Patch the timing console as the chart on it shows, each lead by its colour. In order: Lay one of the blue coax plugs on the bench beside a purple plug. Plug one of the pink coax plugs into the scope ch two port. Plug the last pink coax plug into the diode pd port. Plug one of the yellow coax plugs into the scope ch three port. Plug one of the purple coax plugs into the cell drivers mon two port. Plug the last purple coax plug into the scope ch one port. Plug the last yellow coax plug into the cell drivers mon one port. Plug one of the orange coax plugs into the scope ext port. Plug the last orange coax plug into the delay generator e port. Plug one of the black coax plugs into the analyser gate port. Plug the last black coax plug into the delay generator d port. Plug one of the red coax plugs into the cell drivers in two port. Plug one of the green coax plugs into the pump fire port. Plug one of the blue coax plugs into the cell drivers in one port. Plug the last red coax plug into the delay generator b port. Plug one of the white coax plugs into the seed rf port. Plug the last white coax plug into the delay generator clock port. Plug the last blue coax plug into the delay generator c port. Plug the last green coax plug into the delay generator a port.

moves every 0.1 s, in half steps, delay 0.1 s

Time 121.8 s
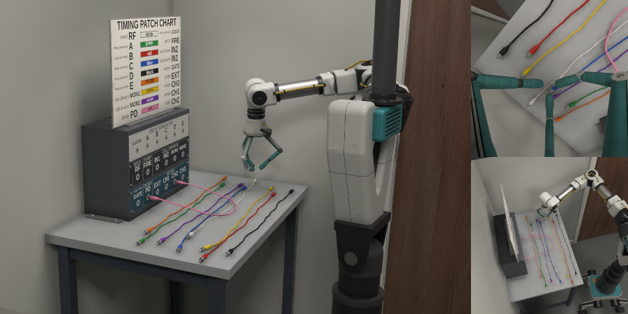C515 R523647742502600505400502507023t500482667i516509668m484509668e609559714

R583524567493546505500
R558516546495532503500
hold
R509498505
hold
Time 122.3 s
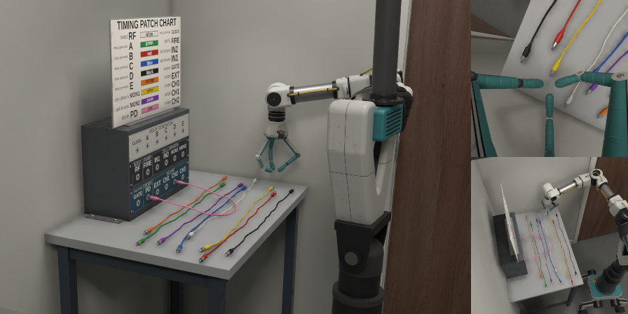C515 R538652754500600499407500536023t500482667i516509668m484509668e619562712

hold
hold
hold
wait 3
R485518471503498500500e489498504
R471540451503494500500e483498504
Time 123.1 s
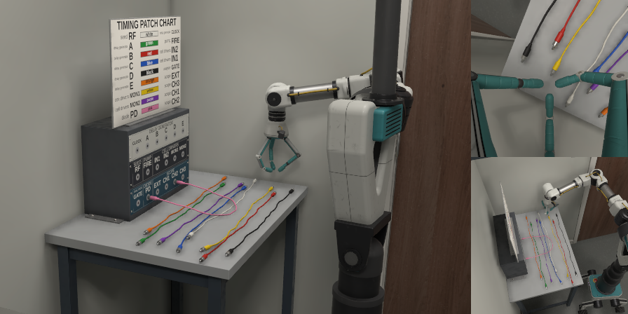C515 R538652754500600499407500536023t500482667i516509668m484509668e619562712

R469558444
R476560458500494500500
R488554477500498500500
R496544489
R500532494
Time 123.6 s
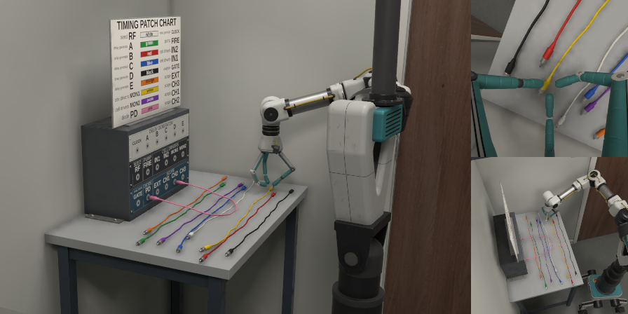C515 R533664746500600500406500533023t500482667i516509668m484509668e615563713

R501522496
hold
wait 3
R501498498
hold
hold
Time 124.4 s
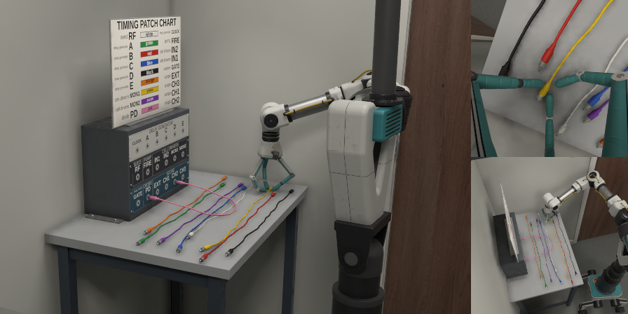C515 R533668746500600500406500533023t500482667i516509668m484509668e614564714

hold
Rt500503500i497499500m503498500
Rt500505500i496497500m504497500
Rt500505500i496497500m505497500
Rt500505500i496497500m505497500
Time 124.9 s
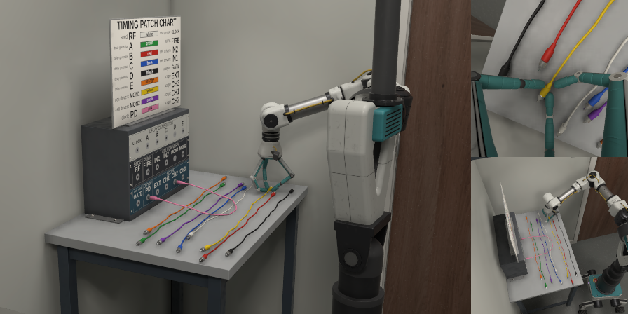C515 R533668746500600500406500533016t500485667i512507668m487507668e614564714

Rt500499500i499500500m500500499
Rt500504498i496498498m504497497
Rt500507496i493495495m508495495
Rt500510495i490494494m510493494
hold
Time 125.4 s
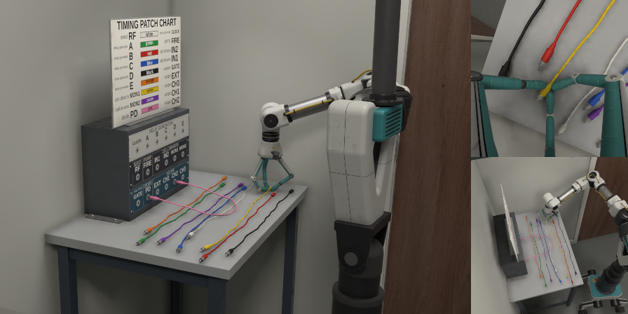C515 R533668746500600500406500533008t500487667i507505666m493507666e614564714

hold
hold
R500480497500496500500t500513492i490492493m511490492
R500464497501494498500t500519488i484488488m517487487
R490438499501488498500i484488487
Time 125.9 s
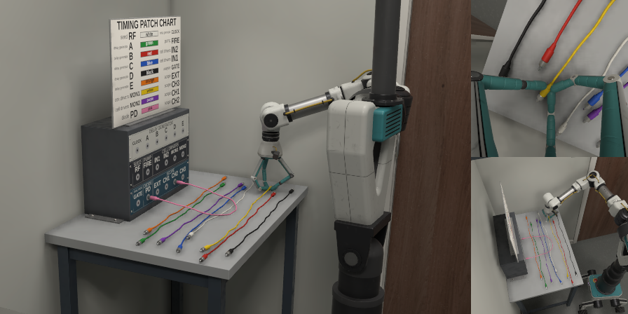C515 R533667746500600500405500532005t500488666i505506665m495507666e614564714

R476422503503484497500m516486487
R448404508504478495500
R424394514505474494500e428466509
R403386517505466494500e403454505
R395386514507460492500
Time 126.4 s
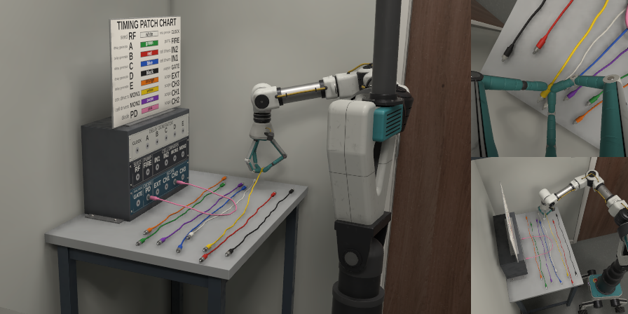C515 R524650749503600503402502518005t500489665i505506665m495507665e609560714

R393400510509450492500t500516491
R398420504512444492500
R406450498515438492500
R417472494517434493500
R430490489517432496500e454492492
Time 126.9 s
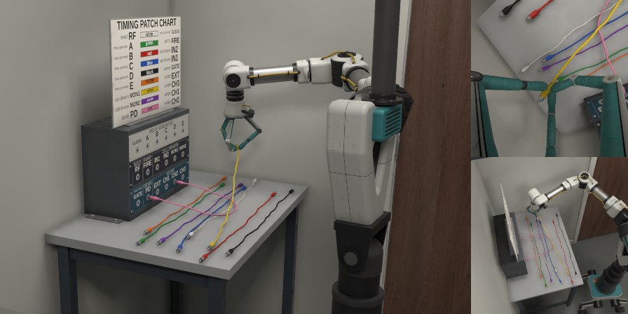C515 R503633751505599512402508481005t500489665i505506665m495507665e588552714

R439500484517430499500
R450510481517430499500
R459520477517430502500
R467534474517430502500
R472544471517430504500
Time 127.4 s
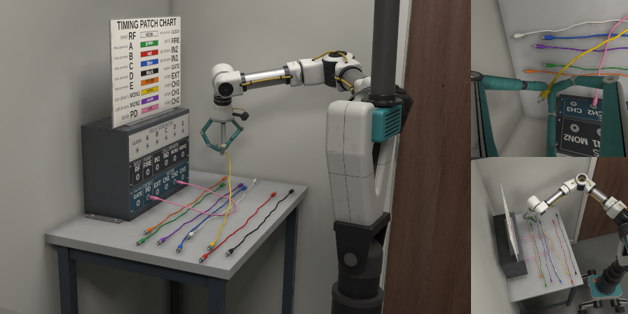C515 R490634749498597525424514437005t500489665i505506665m496507665e582551713

R472552471516430506500t500516492i483488486m516486487
R468554472515430507500e523526507
R460552476515430507500
R455552479512432508500
R451554484511440509500
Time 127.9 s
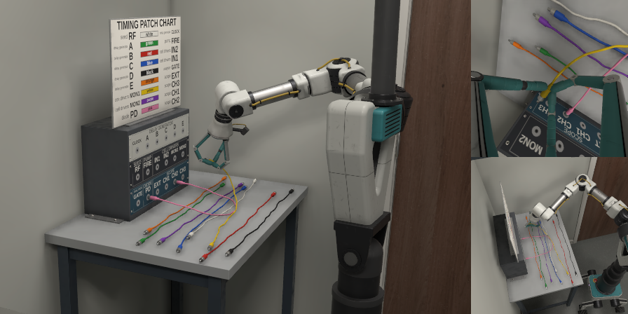C515 R482645745480593530464521409005t500489665i505506665m496508665e586556714

R451558492508452507500
R452558500505468507500
R454556507
R458552509
R465542509502498501500
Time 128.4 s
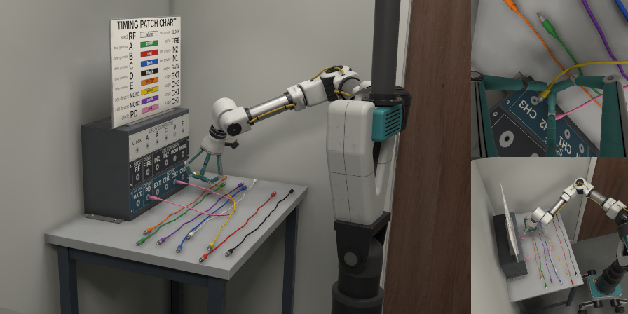C515 R471658744468591526489524404005t500489665i505506665m496508665e582563714

R478526504e468512494
Rt500515493i483487485
R498500499
Ri484488487
Rt500516492
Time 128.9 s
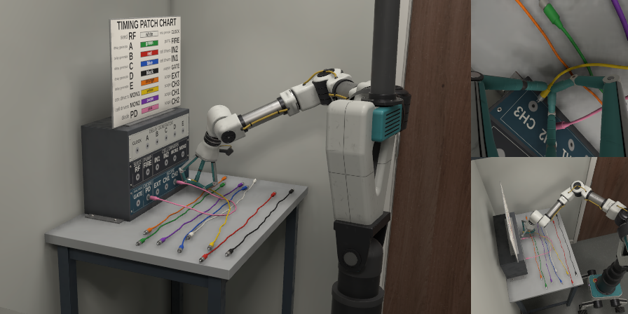C515 R467662746468591526489524404005t500489665i505506665m496507665e577565713

hold
hold
R494496500t500513494i487489490m513487489
R487494502498502499500t500510496i489491492m510489491
R483492501t500509497i491492493m509490493
R486490501t500508497i493493494m507491494
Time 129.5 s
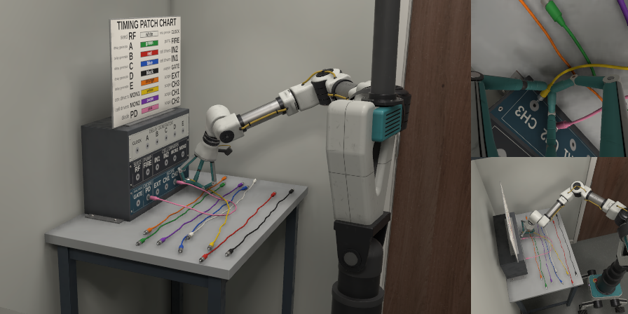C515 R466662746468591526489524404005t500489666i505506665m496507666e576565712

R490490499t500508497i493493495
R493488502502500501500t500508497i494494495m505492495
R495486503
R499486502502498504500t500507497i495494496
R500482500
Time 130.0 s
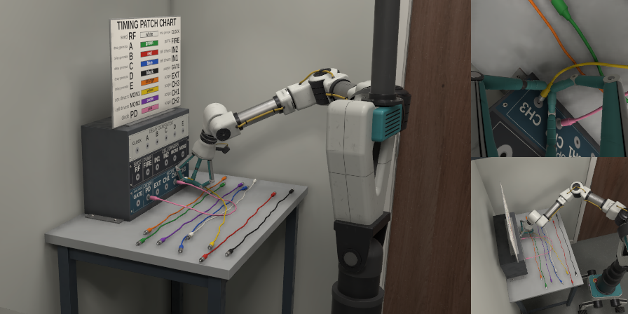C515 R464661747468591526489524404006t500488667i505506665m496507666e573565712

R498480496502498507500m504492496
R497480492503498505500i494495496m503493496
R495482488505496504500
R493486483506492502500
R492490482507488501500
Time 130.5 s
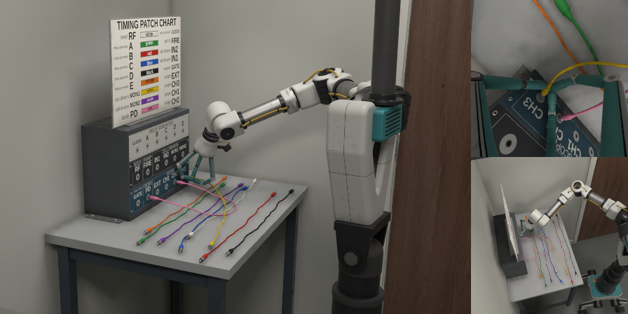C515 R464658746464589527490525404006t500487668i507505665m497507666e576564713

R492494485509488508500
R494496489509490511500t500510495m504492496
R495498493506492511500
R495498493
hold
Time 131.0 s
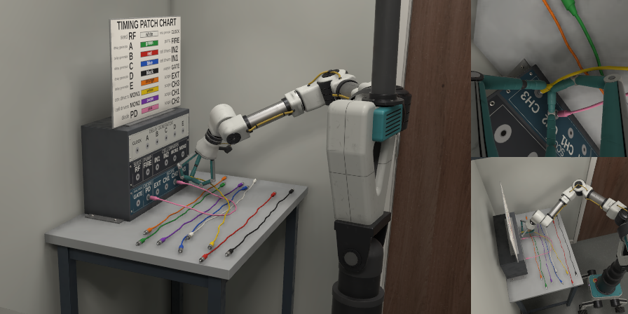C515 R463658745458586530495530405006t500487668i506506665m496507666e580566713

hold
hold
R492496493t500512493i491492495m507491494
R489498491t500519487i483488488m515487487
R487498491t500524483i478484482m521483481
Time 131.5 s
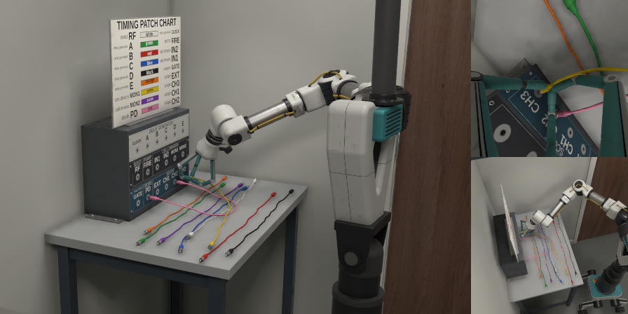C515 R463658745457585529495530405006t500488667i506506665m496507666e581566713

R485498493
R484496494
R481496494i477483482
R481496494
R481496494
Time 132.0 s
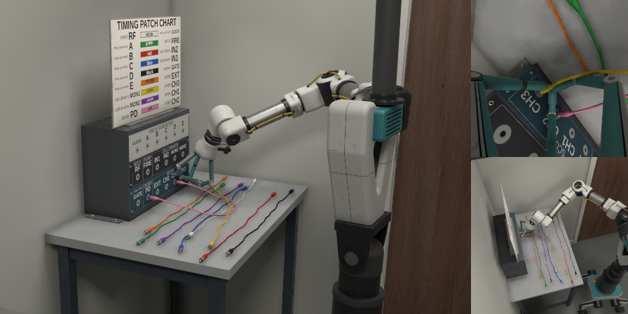C515 R462658745457585530495530405006t500489665i506507665m497508666e579566713

hold
hold
hold
R487496491t500520487i480485484m518485484
R489496491t500510494i491491493m507491493
R494496489t500497500i505499500m493499500
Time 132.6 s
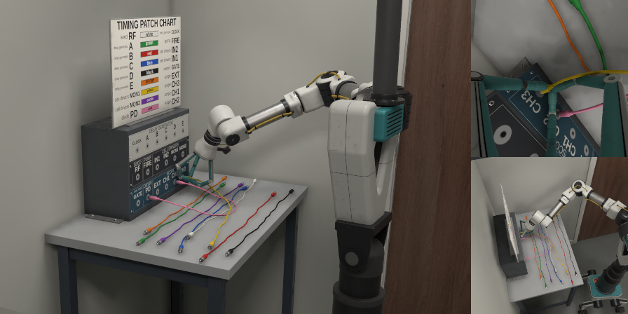C515 R461658746457585530494530405006t500489665i506507665m497508666e579566713

R498494487t500493502i510502502m488502502
R505494488500500500500t500493503i511503503
R515492486498504499500t500495503i509502503m488502503e509492502
R522482484494510498500i502501501m490501503
R530470481488516495500t500501500i499500500m492500502
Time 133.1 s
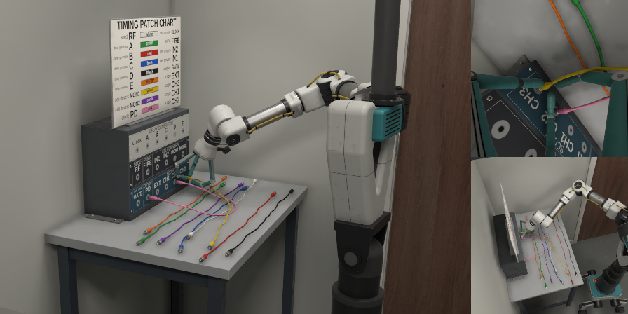C515 R461657744456585529495530405023t500481668i517509668m488509667e580566713

R540450479481524491500m498500500
R549438477474530488500m502500499
R558432482471538485500m503500499
R566438488472546484500m503500500
R571450501478556486500
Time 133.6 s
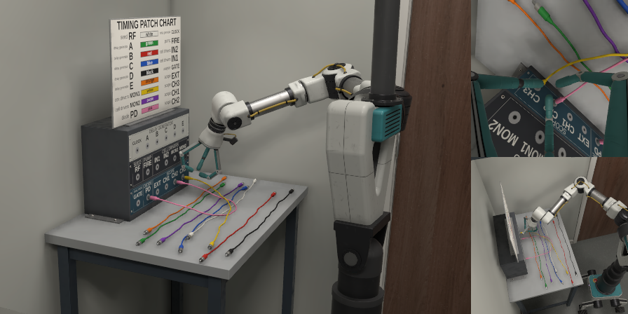C515 R470648740466591524479518404025t500482668i516509668m483510668e584560714

R570466511482562487500e513478501
R564480521486566488500e504482498
R553490528488568489500
R541498535488570492500
R532504539488570492500
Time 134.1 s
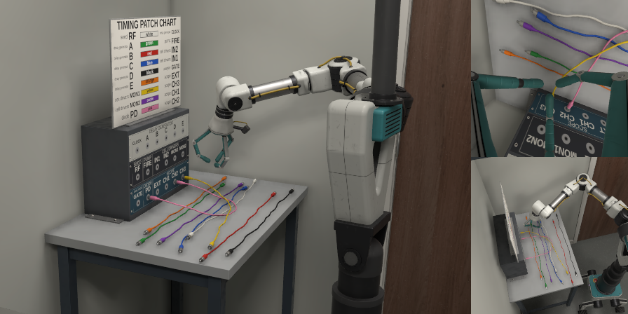C515 R485642743484596522441508420024t500482668i516509668m484509668e587555714

R530510539487570494500
R530512539486568495500
R535514539486568498500e477508499
R541516535487568499500e484506500
R546518535487568499500
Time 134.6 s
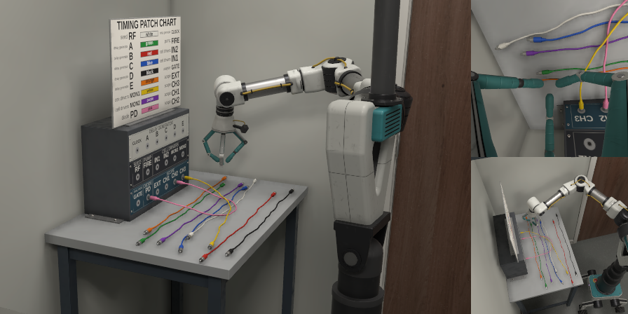C515 R493645751498599516409505458024t500482668i516509668m484509668e582556713

R548516534487568502500
R551516533486568504500
R550516533488568505500
R553516533488568505500
R550516531489566506500e517512504
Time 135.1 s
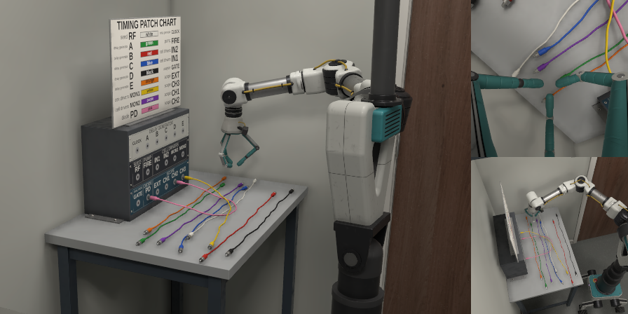C515 R503649758502600506400501506024t500482668i516509668m484509668e584558714

R535510520492546506500
R518502510497524503500
hold
hold
R501498496500500500500
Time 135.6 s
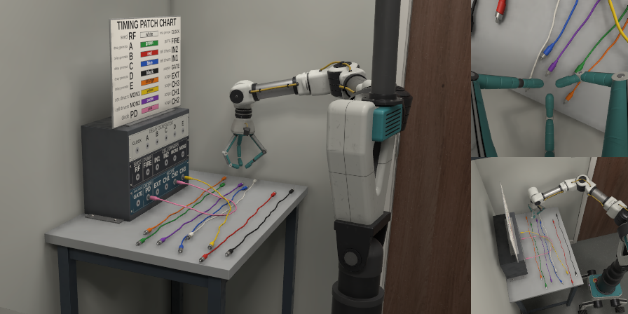C515 R509652762500600500407500536024t500482668i516509668m484509668e587559714

hold
R499508489500502500500
R493530478500508500500
R489550467500510500500
R486562461500512500500
